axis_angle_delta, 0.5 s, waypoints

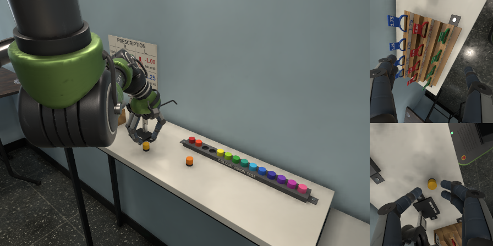R 477 -54 50, -3 1 -100, -86 51 3, 36, tips 0 -27 145, 12 26 147, -12 26 147. L 482 221 99, 48 0 -88, -88 0 -48, 126, tips 0 75 145, 12 -74 147, -12 -74 147. Base. Camera -77 -451 472, 79 38 -48, 45 -89 3

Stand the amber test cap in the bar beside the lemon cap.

right position: -0.1 -0.1 -1.1; rotation: -0.17 0.00 0.99 0.1; gripper: 2.8; thumb: 0.0 0.4 0.0; index: 0.0 -0.5 0.0; middle: 0.0 -0.5 0.0
left position: 0.0 0.0 0.0; rotation: 0.32 -0.95 0.01 0.1
base: 0.0 0.0 0.0
